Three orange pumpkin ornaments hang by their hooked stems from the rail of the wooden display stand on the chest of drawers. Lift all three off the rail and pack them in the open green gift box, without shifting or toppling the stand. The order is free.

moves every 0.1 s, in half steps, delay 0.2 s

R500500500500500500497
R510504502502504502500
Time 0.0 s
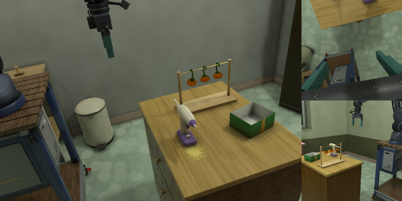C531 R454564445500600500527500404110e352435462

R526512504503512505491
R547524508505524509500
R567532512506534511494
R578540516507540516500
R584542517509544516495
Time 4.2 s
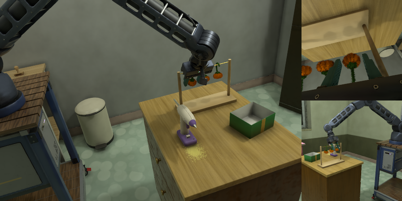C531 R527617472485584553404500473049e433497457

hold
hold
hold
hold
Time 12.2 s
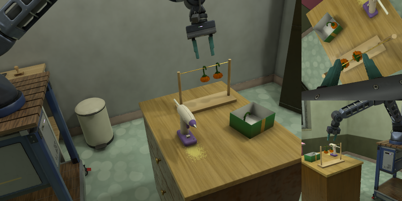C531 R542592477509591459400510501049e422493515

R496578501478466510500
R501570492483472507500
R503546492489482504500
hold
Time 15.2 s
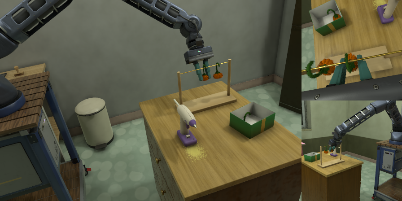C531 R542615474515584448404500473026e426505524

R486428558503486505500
R491412541507478507500
R502402513511474508500
R524414466511470508500
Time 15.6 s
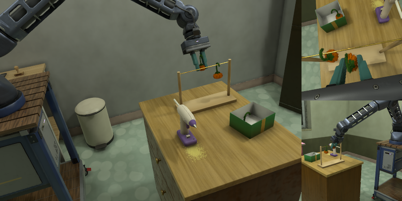C531 R540606482516585449405499469025e421499526

R547436429513468508500
R566466400512468510500
R578490388512468510500
R581512382512466510500
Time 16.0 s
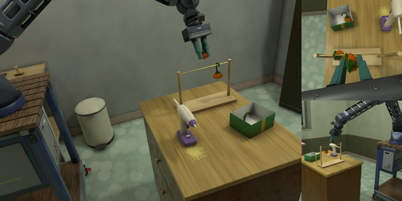C531 R544593477519588457411497454025e419489517

R583528383511466508500
R581538382511466508500
R581548386511466508500
R579552386513466508500
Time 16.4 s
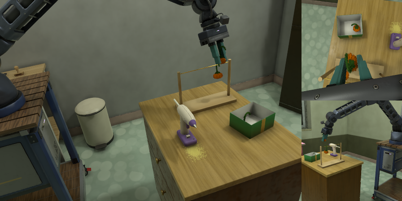C531 R557594459521592466421495439025e428492497

R579554386513466508500
R578556388513468508500
R576560391513468508500
R562580411513466508500
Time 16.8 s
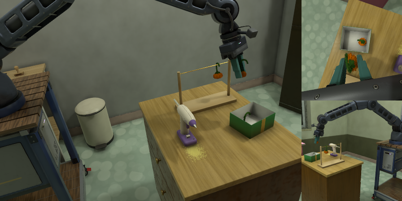C531 R570603441521595476434496425025e439505476

R544598433511466508500
R525604464509470508500
R511590484507476505500
R503558496
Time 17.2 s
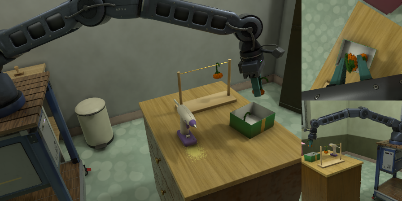C531 R579616427519597487449498414025e447528458

hold
R500510502
hold
hold
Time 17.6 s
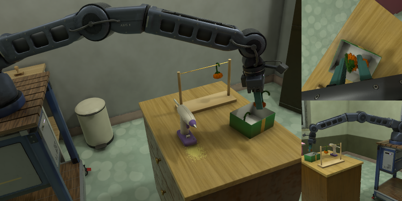C531 R580625426519598491457500410025e449539453

hold
R500518500500498500500
R502540500
R502564500
R500578500
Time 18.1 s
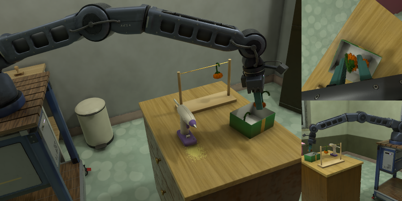C531 R580625426519598491457500410025e449539453

R500578500
R500572500
R500560500
R500546500500500500517
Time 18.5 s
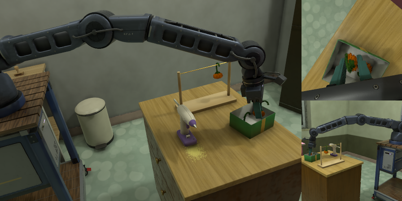C531 R580636426519598491457500410025e450546453

R498530500
R500514500
hold
hold
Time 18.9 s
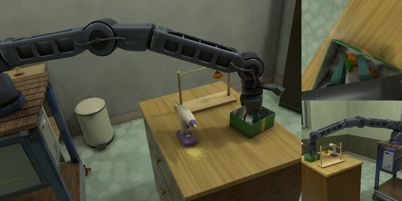C531 R580645426518598491457500410025e451552452

hold
hold
hold
R500472500
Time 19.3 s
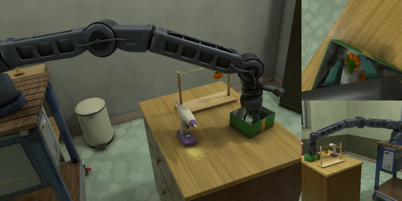C531 R580646426519598491457500410042e451553452

R500444500
R500406500498504498500
R500386500496510497500
R497370504495518495500
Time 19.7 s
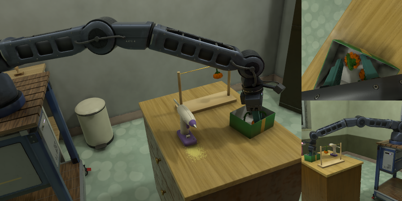C531 R581641426519598491457500410042e451551452

R494362513491526492500
R483370538489532492500
R472384566488534490500
R462402593487536492500
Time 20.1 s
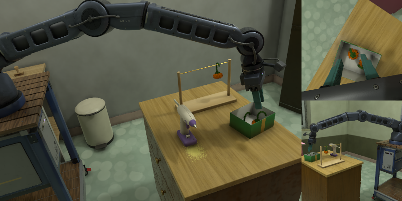C531 R580621427521597486449498414042e449536456

R455414606488534490500
R452422613489534492500
R450426615490534490500
R449430619489534492500
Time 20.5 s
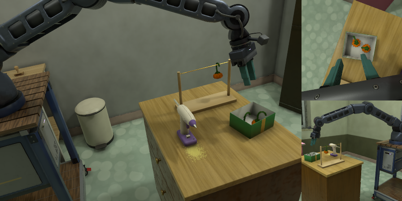C531 R574605441522594475433496426042e443516471

R446438623488534490504
R445452627487534492500
R445466628488534490507
R445482630488534490500
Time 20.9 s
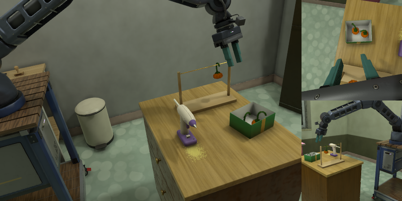C531 R566595460522591466420496440043e436503490

R446502625488534490500
R457538596487536492500
R470570558489536492500
R486586522489530492500
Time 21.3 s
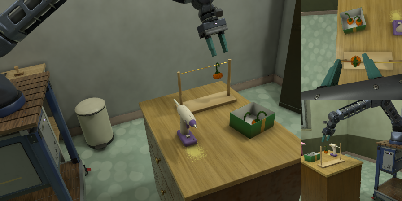C531 R557592480519588456410498456049e428499510

R495580503493524493500
R499554496495514495500
hold
hold
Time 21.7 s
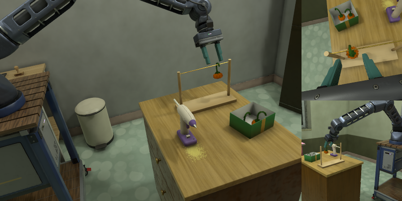C531 R554604485515584449404500472049e429508521

R500502498
hold
hold
R504516490
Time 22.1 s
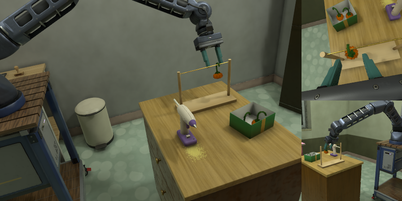C531 R554607484515584448404500473049e430511522

R505532483
R507544473
R507546471
R507544471
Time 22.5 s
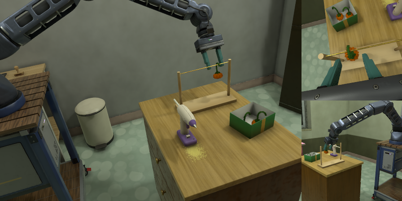C531 R555610483515584448404500473049e430512522

R509542473
R505530481
hold
hold
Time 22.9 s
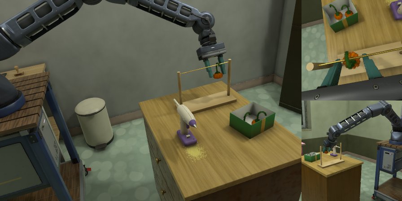C531 R556617478515584448404500473049e433516520

R500500500500500500476
hold
hold
hold
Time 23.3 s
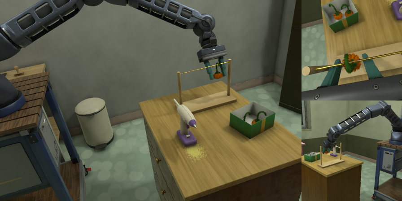C531 R556618477515584448404500473049e434517519

hold
hold
R500500500500500500496
hold
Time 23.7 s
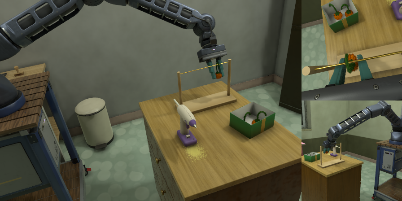C531 R556618477515584448404500473027e434517519

hold
R500500500500500500496
R500500500500500500490
R500492502500500500508
R499478504500500500497
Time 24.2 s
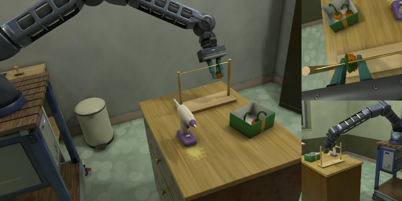C531 R556618477515584448404500473024e434517519

R496464513
R493456527500500500497
R488446545502498500500
R484436558504498503508
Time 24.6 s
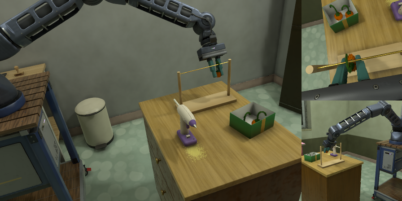C531 R556616478515584448404500473019e433516519

R485422552508496503500
R493406529511494506500
R506408489513492506500
R522422443515492507500
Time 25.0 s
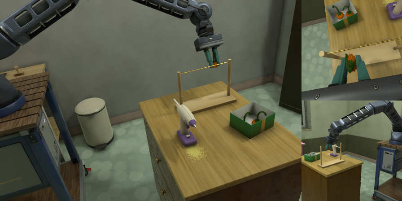C531 R554606486515585449404500472020e429510522

R537452405515490507508
R547480380515490505500
R551508371515490505500
R551528369515490505500
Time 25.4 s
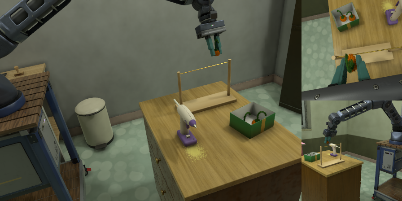C531 R556593480514589456405499468021e429503513

R551546371515490505500
R550558375515490505500
R548566378515490505500
R548570378515490507500
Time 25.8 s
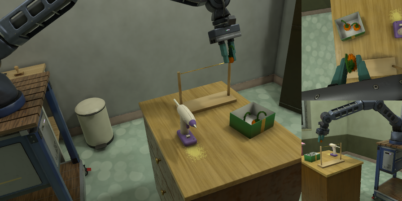C531 R565596460513593465407499463021e437508495

R543582394515490505500
R533600416515490505500
R519608449515492505500
R510602475513494504500
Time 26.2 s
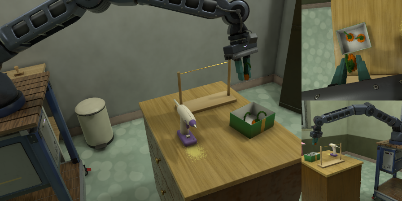C531 R573607441511596473409499458021e446522476

R504576490510496504500
R500544498
hold
hold
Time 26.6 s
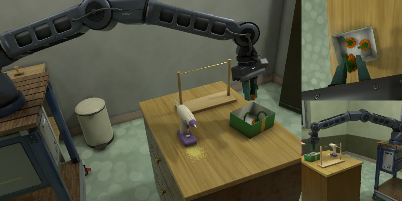C531 R575624435509598481411500454021e450537466

hold
hold
R500518502
R502540502
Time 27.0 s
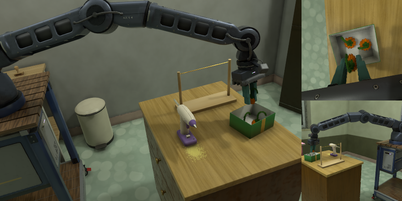C531 R575625434509598482411500454021e450538466

R502566502
R502576500
R500578500
R498572500
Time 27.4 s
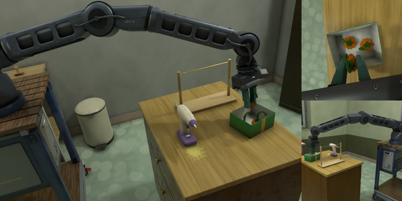C531 R575631435509598482411500454021e450541466

R498560500
R500548500498498498521
R500528500
hold
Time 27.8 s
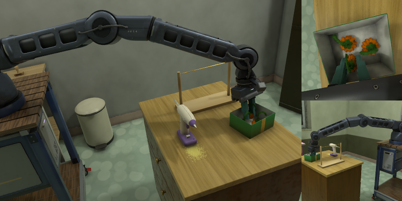C531 R575643435509598482411500454021e452548465

R500504500500500500500
hold
hold
hold
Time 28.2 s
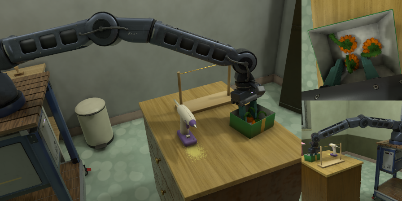C531 R575646435510598481412500453042e452549466

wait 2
R500478500
R500456500
R500426500
R500408500500500500509
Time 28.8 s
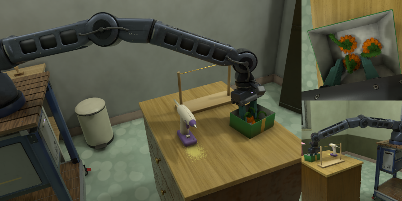C531 R575645435510598481412500453042e452550466

R500392500
R500384500500500500528
R500384500
R498388500500500500538
